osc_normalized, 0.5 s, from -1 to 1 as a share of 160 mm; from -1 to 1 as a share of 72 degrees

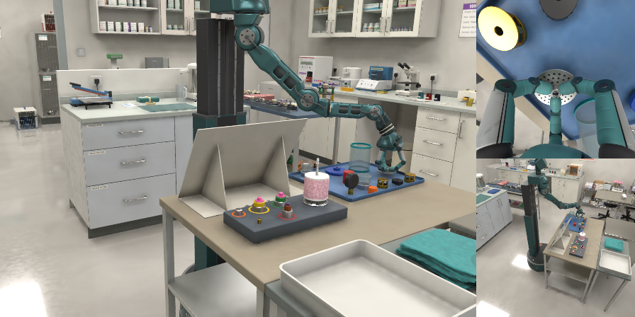R 544 341 23, 0 0 -100, -91 -40 0, 13, tips 0 -15 136, 13 7 136, -13 8 136. Base. Camera 1429 -1157 508, -75 61 -26, 63 78 1

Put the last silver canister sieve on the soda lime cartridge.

[0.084, -0.491, 0.375, 0.001, -0.003, -0.206, 1.00, 0.000, 0.000, 0.000, 0.000, 0.000, 0.000, 0.000, 0.000, 0.000, 0.000, 0.000, 0.000]
